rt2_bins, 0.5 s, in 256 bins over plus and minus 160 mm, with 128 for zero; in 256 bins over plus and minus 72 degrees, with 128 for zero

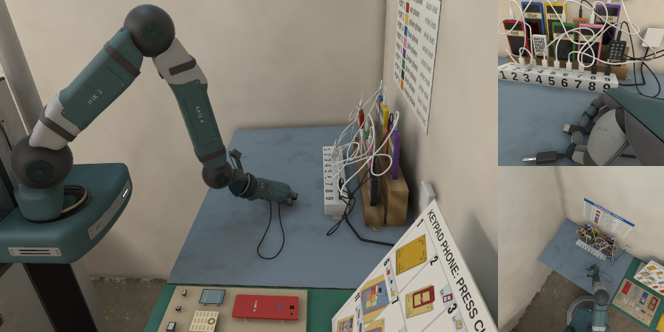R 510 279 -3, 11 59 -80, 98 -19 0, 4, tips 19 32 106, 19 58 108, 6 44 71. Base. Camera 611 -655 606, -17 87 -46, 99 13 -11

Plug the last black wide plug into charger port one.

0 128 128 151 128 128 128 255 128 129 128 128 127 128 128 128 124 128 128 128
